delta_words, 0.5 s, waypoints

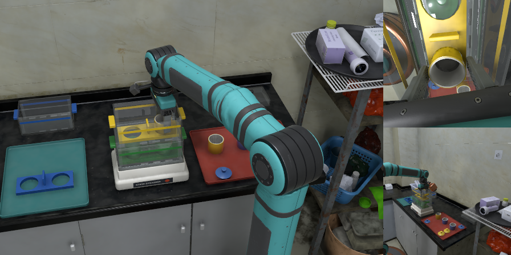R -66 956 1156, 0 100 0, -35 0 94, 65. Base. Camera 1893, 2 65 76, 100 -2 0

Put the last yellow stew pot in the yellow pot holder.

R right 2 up 37 away 2 tipaway 0 B500500500
